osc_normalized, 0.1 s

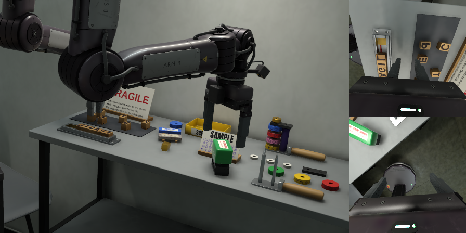R 413 -164 972, 0 0 -100, 0 -100 0, 110. L 357 412 858, 0 0 -100, 86 50 0, 35. Base. Camera -275 -949 1329, 55 78 -30, 83 -55 9

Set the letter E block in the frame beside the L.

[0.000, 0.000, 0.000, 0.000, 0.000, 0.000, -1.00, 0.065, 0.042, -0.014, 0.000, 0.000, 0.000, 0.37, 0.000, 0.000, 0.000]
